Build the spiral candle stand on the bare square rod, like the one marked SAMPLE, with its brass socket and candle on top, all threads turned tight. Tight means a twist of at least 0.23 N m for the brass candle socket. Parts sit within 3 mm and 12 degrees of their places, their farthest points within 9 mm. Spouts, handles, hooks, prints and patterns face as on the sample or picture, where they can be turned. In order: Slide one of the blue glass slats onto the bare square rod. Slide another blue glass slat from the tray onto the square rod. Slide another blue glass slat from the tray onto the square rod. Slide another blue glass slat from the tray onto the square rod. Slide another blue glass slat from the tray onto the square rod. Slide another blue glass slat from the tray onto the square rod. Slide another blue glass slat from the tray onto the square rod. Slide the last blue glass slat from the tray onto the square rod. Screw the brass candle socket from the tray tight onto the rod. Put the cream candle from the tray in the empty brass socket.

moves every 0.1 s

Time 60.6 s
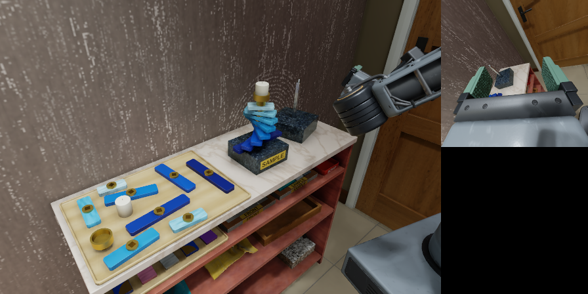C532 R586565413554507584577535447094e623513344

hold
B500500503
B501500512
B503500525
B504500538
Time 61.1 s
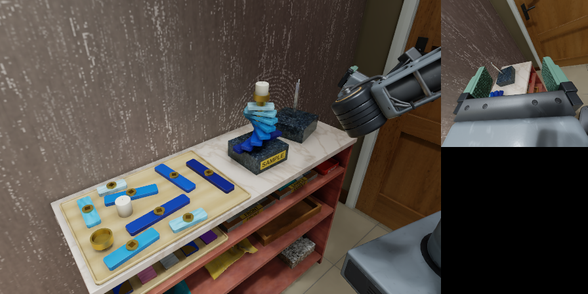C532 R582565412550507586580535451094e622513345

R499500500 B505500549
B507500558
B508500567
B508501573
R500500499 B508501578
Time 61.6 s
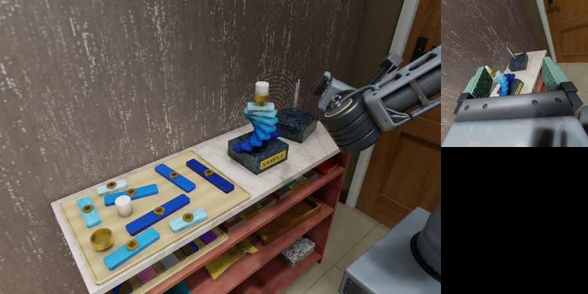C532 R563565403529507595589535470094e618513347

B509501580
B509501581
B509501581
B509501577
B508501571
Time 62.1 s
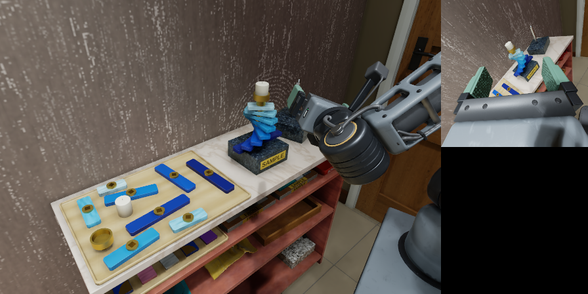C532 R543565386501507600594535497094e611513349

B507501564
B506500556
B505500546
R500500501 B504500535
B503500523
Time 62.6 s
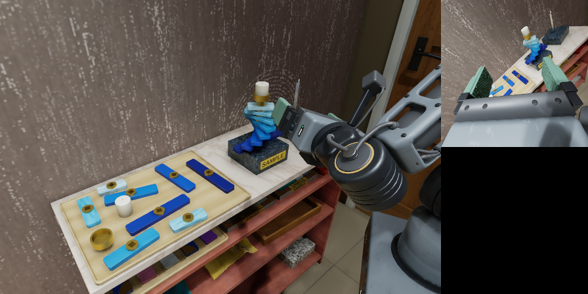C532 R534565374484507598593535513094e607513348

B501500511
R500500501 B504500496
B511500480
B522499462
R499501502 B531499447
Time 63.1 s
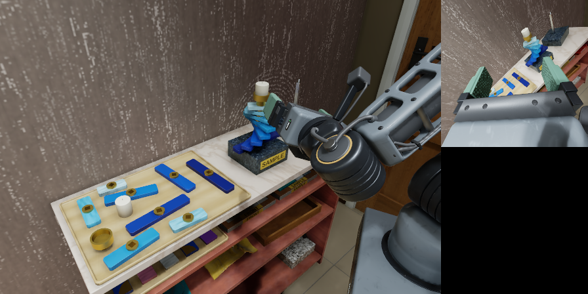C532 R530565381489507599594535508094e603513351

R500500502 B538498436
B542497430
B544497425
B544497428
B541497433
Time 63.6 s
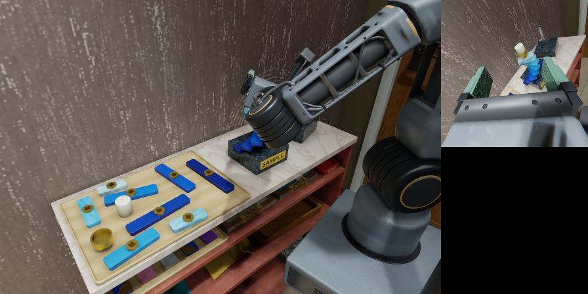C532 R525565414515507599592535484094e588513365

B536498442
B528499455
B519499470
B509499485
R500499498
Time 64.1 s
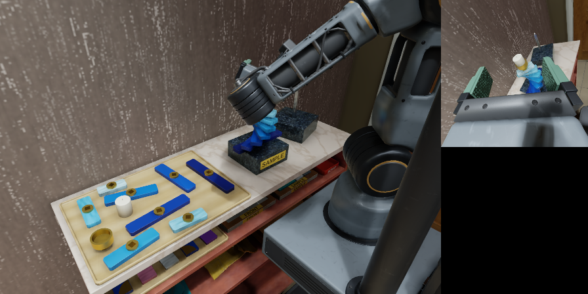C532 R525565431527507596590534472094e581513376

hold
hold
hold
hold
R497502502497501502460 B500500500
R493504504494503504460
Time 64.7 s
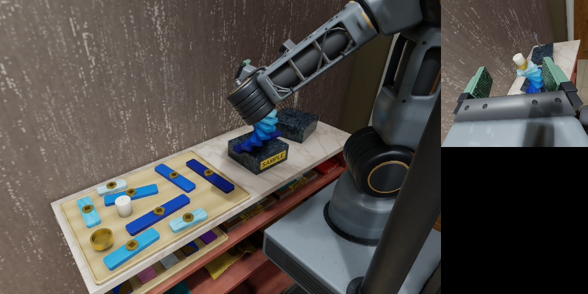C532 R525565430527508596589535472094e580513376

R489509505491506506460
R486513506488508508500
R485516507487510509460
R486517506487510510461
R487519504488510511500
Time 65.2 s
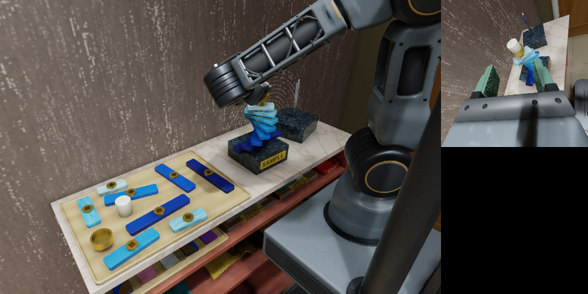C532 R518572433538532587578539451059e571514377

R489520503489511512500
R489521503489511511500
R489521502489511511500
R489522501490512512500
R490523500491512512500
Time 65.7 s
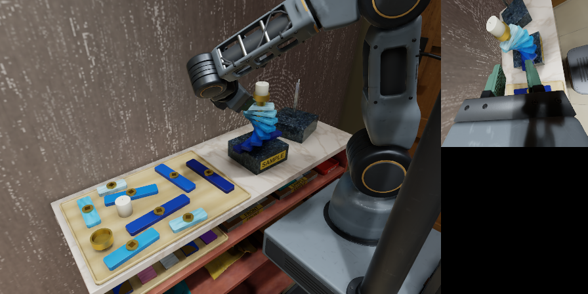C532 R512583434545556569557541429038e561515380

R490523500491512512500
R490523500492513512500
R490522500492513512500
R490522499493513512500
R491522499493514512500
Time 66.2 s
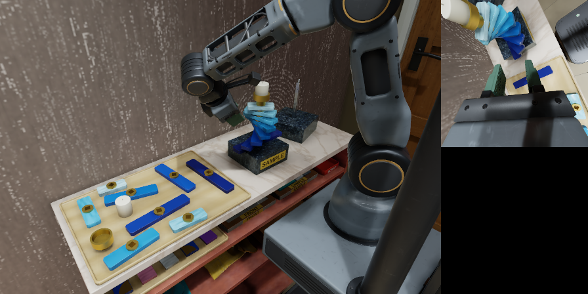C532 R507595434545575548530539413038e554517384

R490522499494514512500
R490522500494514512500
R489522500495514512500
R489521500495514512500
R490520500495514511500
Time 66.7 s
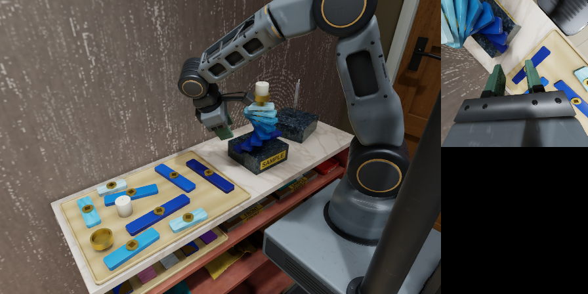C532 R501606433538588529498532405038e548520389

R490519501495515511500
R489520502496515511500
R489520502496515512500
R490519502496516512500
R490518503497516511500
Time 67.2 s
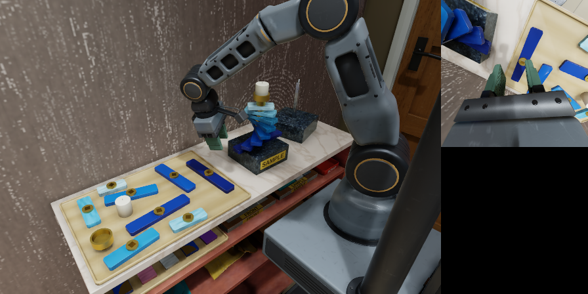C532 R496616434524596513466521408038e545522393

R489518504497516510500
R489517505497516511500
R490517505497516511500
R491516506498516510500
R492515506498515509500
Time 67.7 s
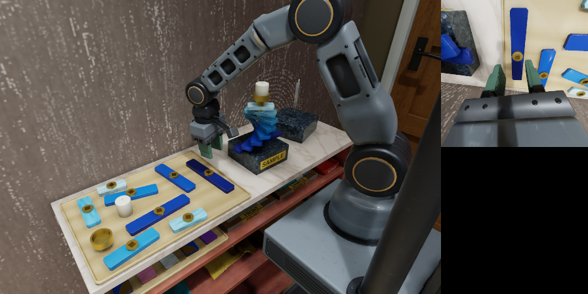C532 R490626436508600503438507422038e542525398

R494512506498512508500
R496508504499508506500
R498504502500504503500
hold
R500500500
hold
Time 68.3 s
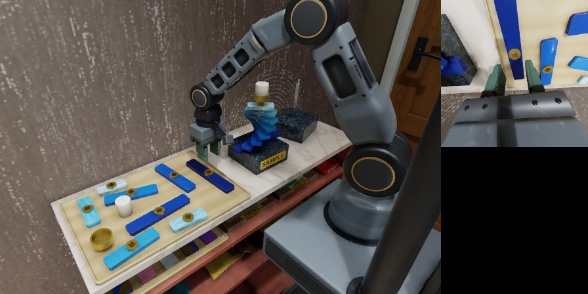C532 R488629438500600500428500431038e541526400

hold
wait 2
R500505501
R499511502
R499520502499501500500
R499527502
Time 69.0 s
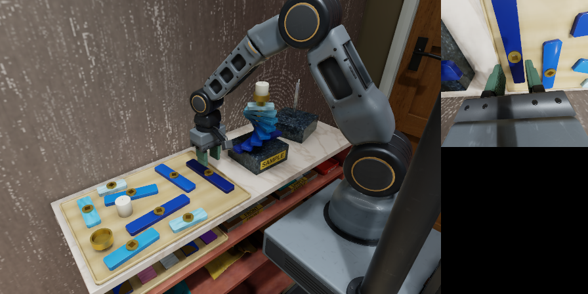C532 R488635439500600499427500431038e539528402

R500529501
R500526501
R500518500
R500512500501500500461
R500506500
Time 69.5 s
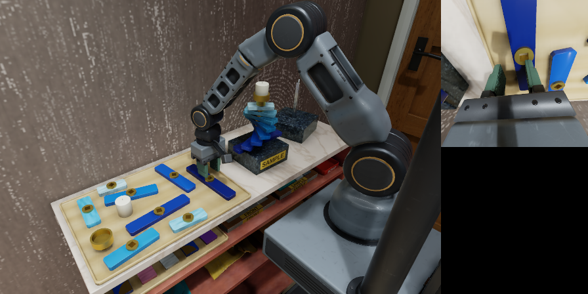C532 R488645439500600500427500431038e534533406

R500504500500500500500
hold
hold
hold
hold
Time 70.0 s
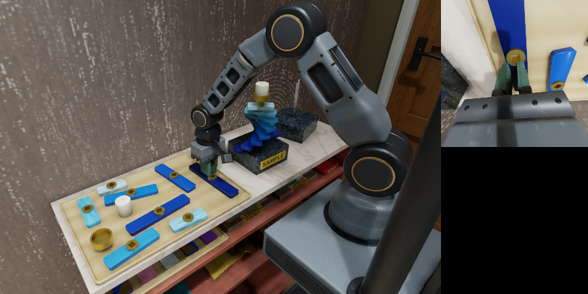C532 R488645439500600500428499431008e534533406

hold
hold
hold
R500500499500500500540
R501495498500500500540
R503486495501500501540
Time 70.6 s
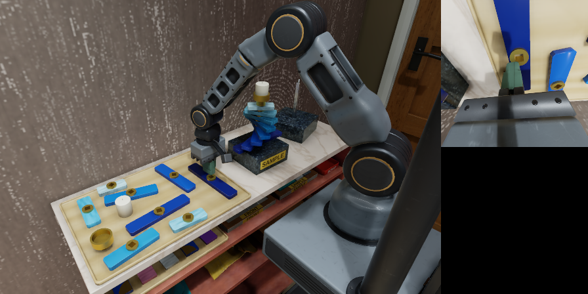C532 R488644439500600500427500431000e534533406

R507479490502500502540
R514480480503501503539
R520485471505501504500
R519487471506501505500
R515488476506501505500
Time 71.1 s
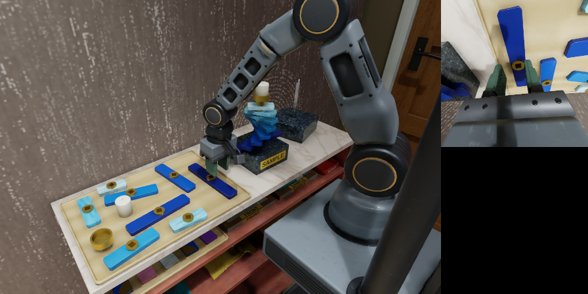C532 R495636428494600507427500432040e545523395

R510491484505501504500
R506494490503501503500
R503497496
R501499499
hold
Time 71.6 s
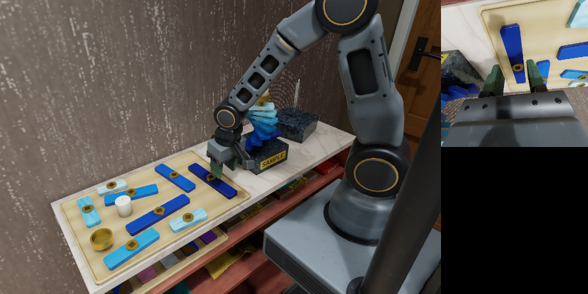C532 R498633423489599512426500433043e551519390

hold
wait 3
R500504500
R500510500
R500519500
R500525499
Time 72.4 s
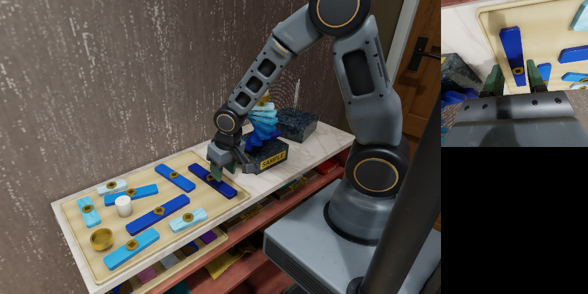C532 R498637423489599511426500433043e548521392

R500526499501500500500
R500523500
R500517500
R500511501500500500460
R500505500500500500460
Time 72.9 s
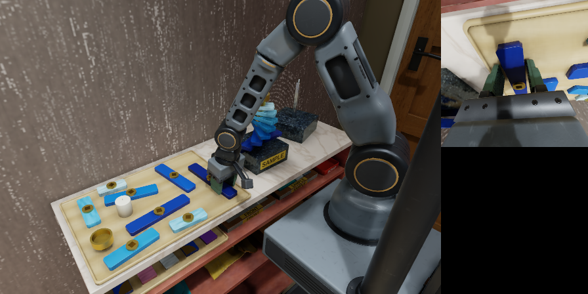C532 R498647423489599512426500433043e540525396

R500502500500500500460
hold
R500500500500500500460
hold
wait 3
R500494500
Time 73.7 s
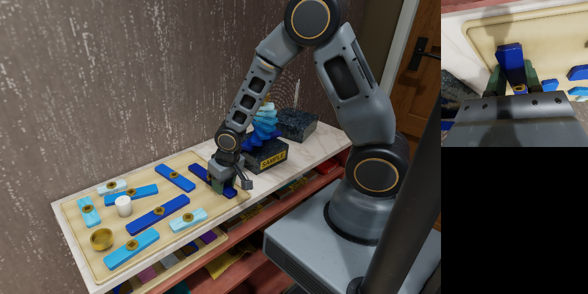C532 R498648423489599512426500433035e540525396

R500486500
R500472500500500500500
R501459501
R501449503500501500500
R503444507500503500500
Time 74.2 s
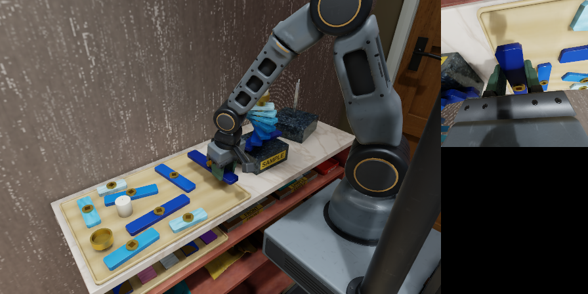C532 R499632424490599512426500433035e551519390

R506445514500505500500
R509447520501507501500
R512450527501510501500
R513453531500512500500
R514454533500512500500
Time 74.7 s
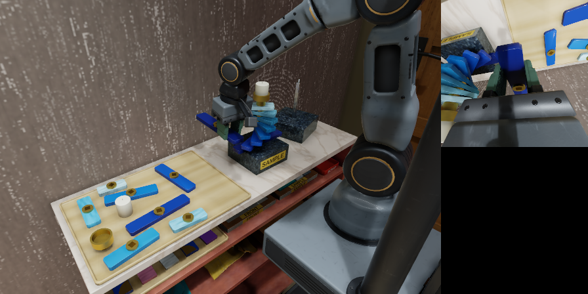C532 R503605435492599513416500445035e566514384

R514455533501512500500
R516455534501513500500
R516456535501513500500
R518457536501514500500
R520460536501515500500
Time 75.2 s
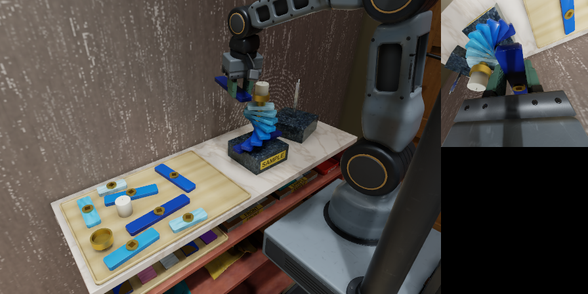C532 R511582452495599515406500466035e569514384

R523463538500516500500
R525466539500516500500
R527471540501517500500
R530476541501519500500
R532484539501519500500
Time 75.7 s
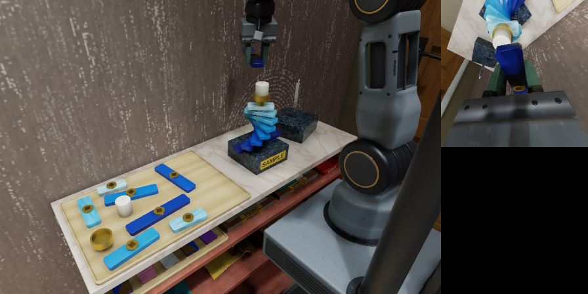C532 R525566473499599515400500497035e567516392

R534491538501520499500
R536499536501520499500
R537506535500519500500
R538514533500519500500
R538521531501519500500
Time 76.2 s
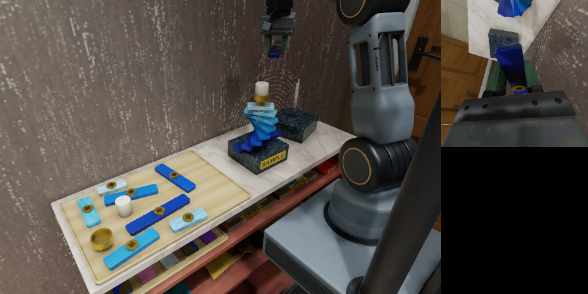C532 R543566492505599513405500532035e567519405

R537527529501519499500
R536531526501518499500
R531532521501515500500
R524531516501511500500
R514524510501506499500
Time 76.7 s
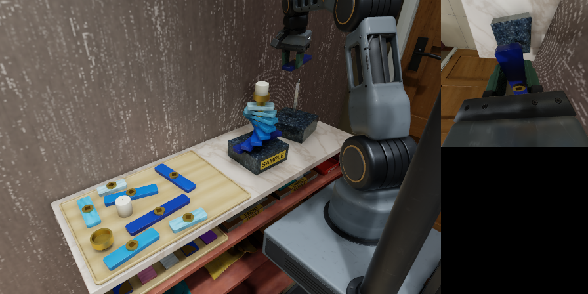C532 R560582504508599512418500558035e570524416

R507517505500503499500
R502508501
hold
R500499500501500500500
hold
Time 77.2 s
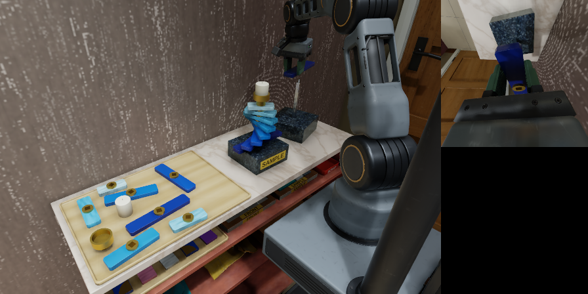C532 R562587506509599512420500560035e570525417

hold
hold
R500504499501500499500
R500510498
R501519498
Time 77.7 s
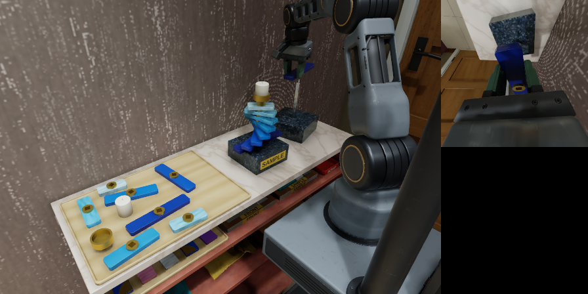C532 R562590505510599512420500560035e570525417

R501523499501501500500
R501520499
R500514499
R500510500
R500511500
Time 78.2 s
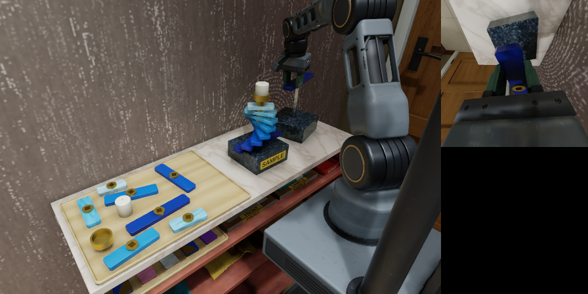C532 R562599505509599513420500560035e570526418

R500517500
R500525500
R500531500501500499500
R500535500
R500536500
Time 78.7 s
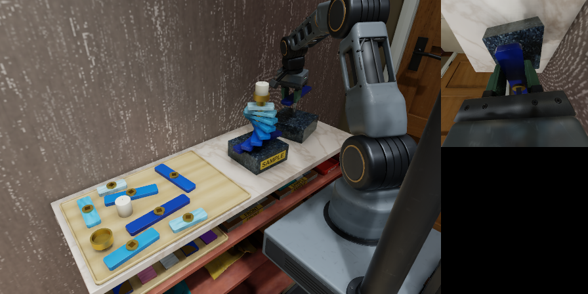C532 R562614505510599513420500560035e569529422

R500536501
R500535500
R501533500
R501526500
R500518501
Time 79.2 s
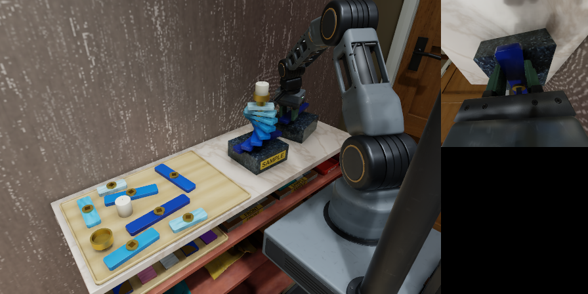C532 R562631505510599513420500560035e568534429

R500511501
R500507501
R501503500
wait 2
R501500500500500500510
R501500500500500500507
hold
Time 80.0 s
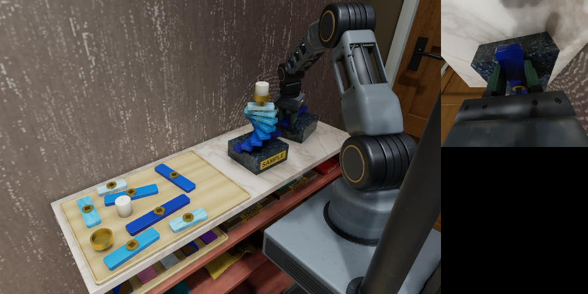C532 R562633505510599513420500560035e568536430

hold
hold
hold
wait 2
R500494500500500500508
R500486500
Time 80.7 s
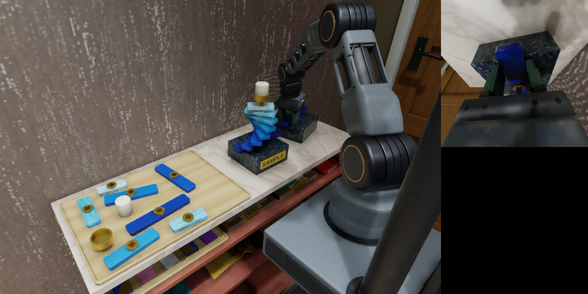C532 R562633505510599513420500560042e568535430

R500472500
R499461500
R499450500
R499445498500499500500
R497445490500495500500
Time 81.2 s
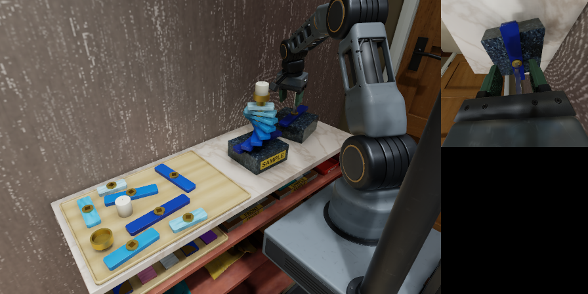C532 R562611505510599514420499560050e569528422

R495450481500490500500
R491458472500485499500
R489466466501482499500
R488472463501480499500
R488474464501480500500
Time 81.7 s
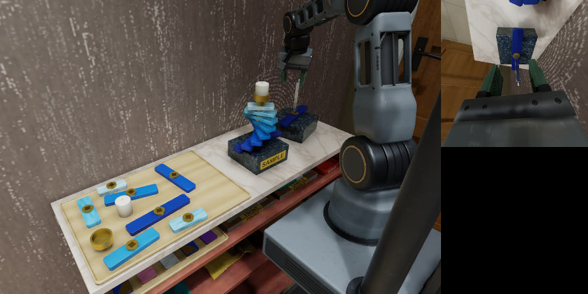C532 R558590490507598518407500537050e571518402

R487477465501480500500
R486479466501481500500
R485482467500481500500
R484483468500480500500
R484486469501480500500
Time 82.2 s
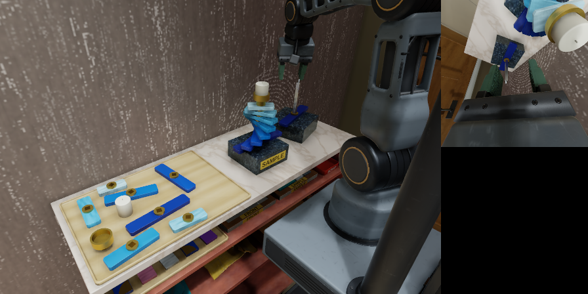C532 R551580472500598520400500502050e574514383

R483488470501481500500
R482491471501481500500
R481493472501480500500
R480496473501480501500
R479498474501480501500
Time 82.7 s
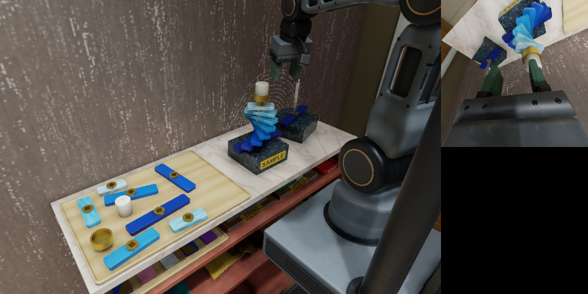C532 R541575457492597522406500466050e579514370

R478500475501481501500
R478502475500481501500
R477504476500480501500
R476506477501480501500
R475508478501480501500
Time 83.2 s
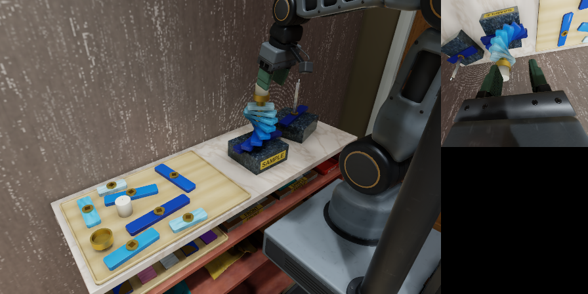C532 R530577444484597519424500435050e584514366

R475511478501480501500
R475513480501481501500
R474514481500481501500
R473516482500481501500
R473519482500480501500
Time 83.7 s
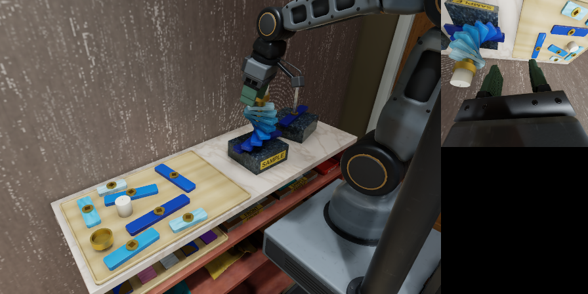C532 R516584433477596513451500413050e584514368

R472521482500480502500
R472522483500481502500
R471524484500481502500
R471525485500480501500
R470526485500480501500
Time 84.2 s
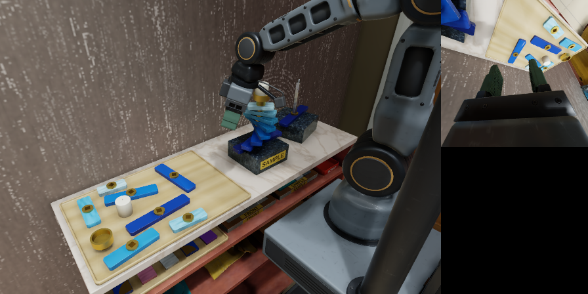C532 R502596424472596504485500401050e577513376

R470526485500481502500
R471527485500481502500
R471527485500480502500
R470526485500480502500
R470526485500480502500
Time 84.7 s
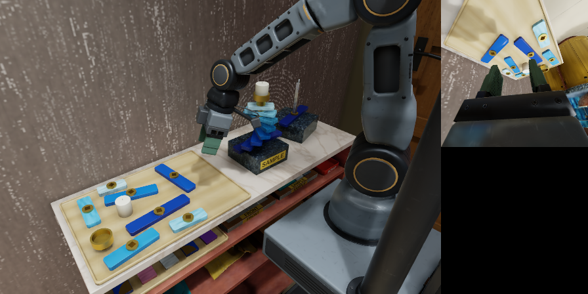C532 R486610416470595494521500402050e562515384

R471526485499480502500
R471527485499480501500
R470528486499481502500
R471529486500481502500
R474530487500482502500
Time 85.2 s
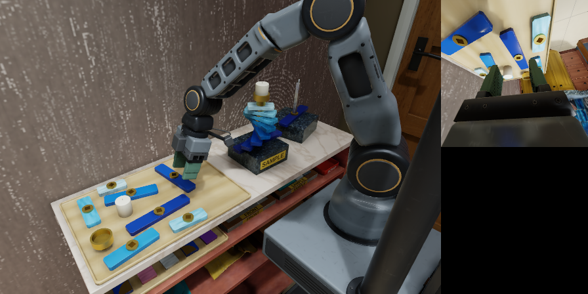C532 R471624408472594482554500416050e543522391

R477529488499484501500
R484524492499490501500
R492517496500495501500
R498508499
hold
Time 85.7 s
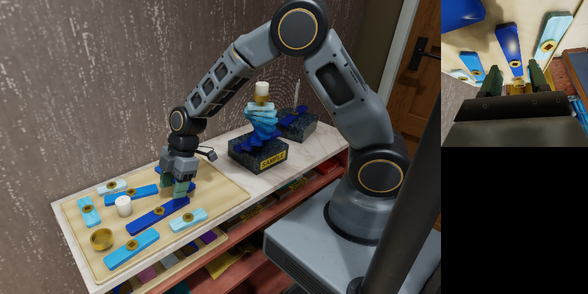C532 R464635404475594477568500426050e533529393

hold
hold
hold
R500506502
R500513503499501499500
R499521502
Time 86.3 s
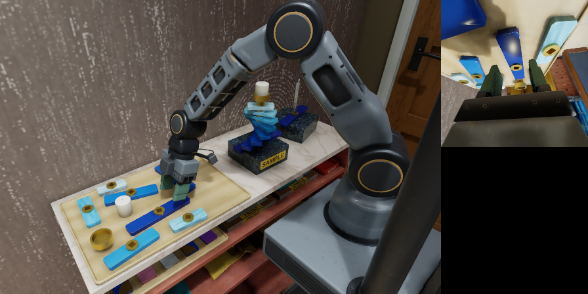C532 R464638405475594477567499426050e531530394

R499525501
R500522501
R500514501500500500460
R500507500500500500460
R500503500500500500460
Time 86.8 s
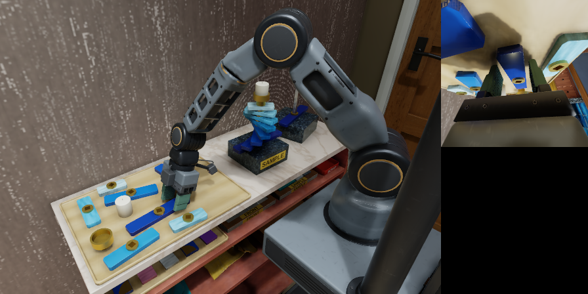C532 R464647405475594477567499426050e526535396

hold
R500500500500500500460
R500500500500500500462
hold
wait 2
R500494500
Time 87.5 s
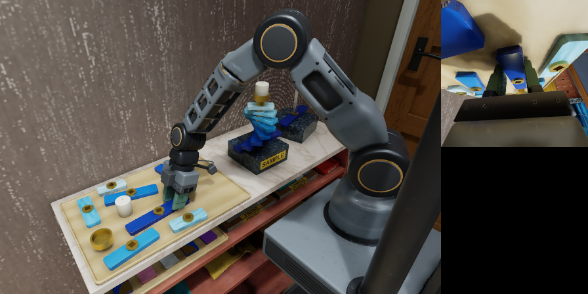C532 R464647405475594476567499426035e526535396

R501486500
R502473501500501501500
R503462503500502501500
R508453509500506500500
R514451514500511500500
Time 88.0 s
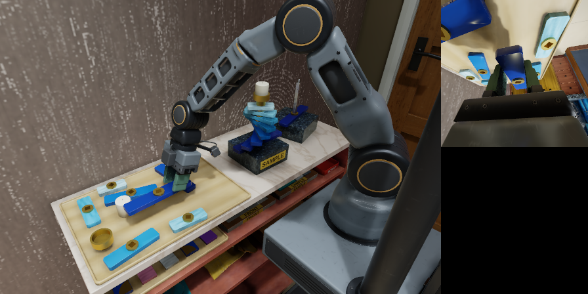C532 R466629408474594479562500422035e535528393

R521455520499515500500
R524460524499518500500
R525464526500519500500
R526465526500519500500
R526466526500519500500
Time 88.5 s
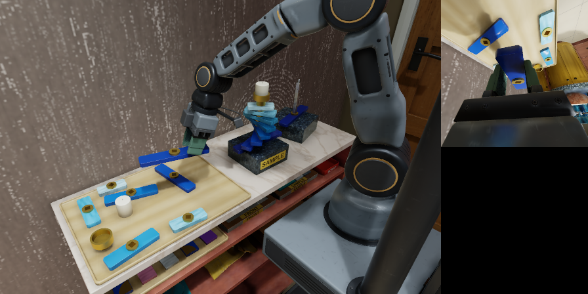C532 R479610420468594488533499406035e554518389

R526466526499519500500
R526466526500519500500
R526466526500519500500
R526466525500519500500
R526466526500519500500
